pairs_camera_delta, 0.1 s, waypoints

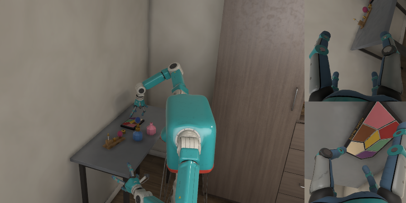R -103 86 2243, -7 85 52, -77 -38 51, 55, tips 0 -35 123, 96 0 109, 0 34 123, -96 0 109. L -145 407 1573, -50 -30 81, 83 8 54, 126, tips 0 73 123, 73 0 123, 0 -73 123, -73 0 123. Base. Camera 1098, 2 -91 -41

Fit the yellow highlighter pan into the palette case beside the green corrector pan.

R: position x=+60 y=-38 z=+13 rotation rx=+7.3 ry=-1.5 rz=+3.7 grip=+6 thumb thumb_x=+0 thumb_y=-2 thumb_z=+0 index index_x=+0 index_y=+0 index_z=+0 middle middle_x=+0 middle_y=+3 middle_z=+0 ring ring_x=+0 ring_y=+0 ring_z=+0 | L: position x=+0 y=+0 z=+0
